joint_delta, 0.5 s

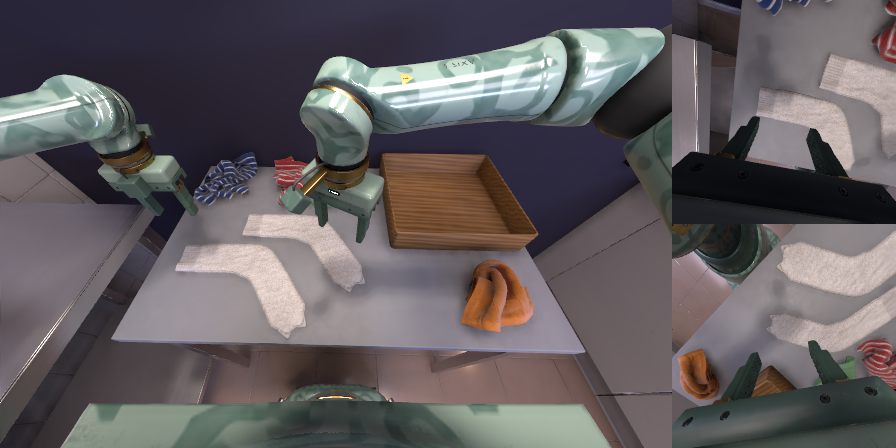R joints 112 15 -98 107 -109 100 -91, 398 -10 1014, -1 -1 -100, 48 88 -1, 66. L joints 109 63 -105 103 125 -102 71, 475 348 976, -1 0 -100, 0 -100 0, 66. Torso joints 309. Base. Head 0 52. Camera 153 0 1337, 62 0 -79, 0 -100 0

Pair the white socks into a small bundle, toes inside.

R418399478467433461708494 L430511497501421574464494 B500500500 E501500
